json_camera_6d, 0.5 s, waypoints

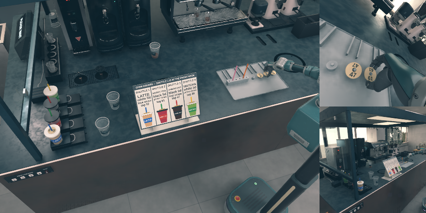R 860 -267 2052, -1 62 78, 0 -78 62, 43, tips 15 16 124, 24 75 126, 7 74 126, -10 40 66, -21 39 59. Base. Camera 1438, 0 -64 -77
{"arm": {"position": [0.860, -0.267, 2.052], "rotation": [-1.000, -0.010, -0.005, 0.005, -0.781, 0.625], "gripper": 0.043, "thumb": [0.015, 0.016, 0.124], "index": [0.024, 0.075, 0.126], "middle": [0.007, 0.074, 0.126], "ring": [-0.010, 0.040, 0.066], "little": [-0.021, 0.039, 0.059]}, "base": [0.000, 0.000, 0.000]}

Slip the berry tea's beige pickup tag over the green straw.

{"arm": {"position": [0.860, -0.268, 2.051], "rotation": [-1.000, -0.010, -0.005, 0.005, -0.781, 0.625], "gripper": 0.028, "thumb": [0.015, 0.023, 0.123], "index": [0.023, 0.072, 0.125], "middle": [0.007, 0.071, 0.124], "ring": [-0.010, 0.040, 0.063], "little": [-0.021, 0.039, 0.056]}, "base": [0.000, 0.000, 0.000]}
